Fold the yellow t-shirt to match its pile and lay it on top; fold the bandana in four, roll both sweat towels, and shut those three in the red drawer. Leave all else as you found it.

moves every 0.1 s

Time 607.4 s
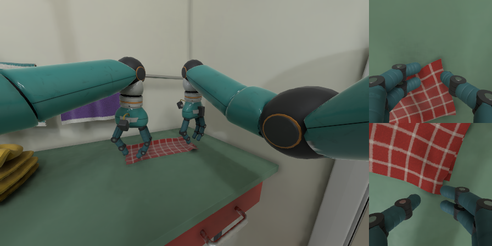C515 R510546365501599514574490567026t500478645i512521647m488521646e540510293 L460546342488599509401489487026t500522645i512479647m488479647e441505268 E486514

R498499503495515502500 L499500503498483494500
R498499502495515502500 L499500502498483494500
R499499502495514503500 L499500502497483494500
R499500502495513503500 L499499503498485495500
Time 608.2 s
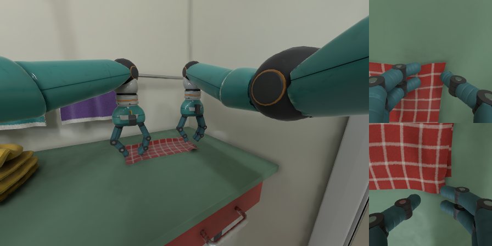C515 R508546366498600503590500543026t500478645i512521647m488521646e538499296 L459546344498600503411500454026t500522645i512479647m488479647e444500270 E486514

hold
hold
hold
R500504500500502500500 L500504500
R499508501499503500500 L500508500
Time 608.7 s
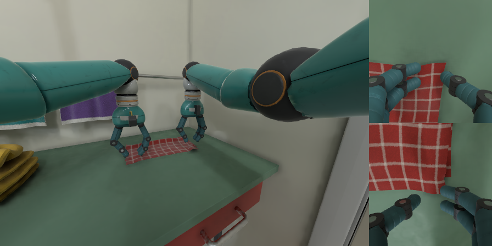C515 R508547366499600503591500541026t500478645i512521647m488521646e538500296 L459547344498600503411500454026t500522645i512479647m488479647e444500270 E486514

R499511501499503500500 L500510500499499500500
R499509501500503500500 L500509500
R499510500500504500500 L500509500500499500500
R498510501500504500500 L499510500500498499500
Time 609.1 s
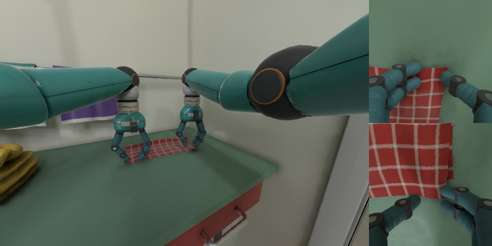C515 R508551366499600502593500536026t500478645i512521647m488521646e537499296 L459551344498600502412500453026t500522645i512479647m488479647e445501270 E486514

R498510501499503499500 L499510500
R498509501499503499500 L500509500499499500500
R500506501500502500500
L500506500
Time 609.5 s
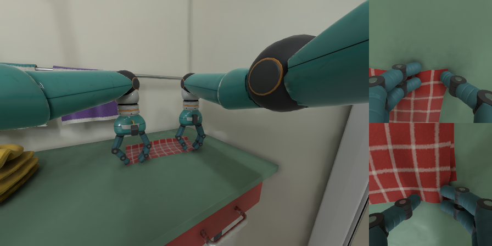C514 R508555366500600501594500533026t500478645i512521647m488521646e536496297 L459553344499600502413500451026t500522645i512479646m488479646e446501270 E486514

hold
R499499501 Lt500500501m500499501
hold
L500505500
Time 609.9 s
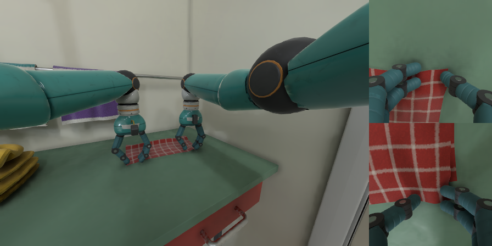C514 R508555366499600502594500533026t500478645i512521647m488521646e536497297 L459552344498600502413499452025t500522645i512479646m488479646e446501270 E486514

R499501501 L500504500m500498501
R499502501 L500503500
L500502500
R500500501
hold
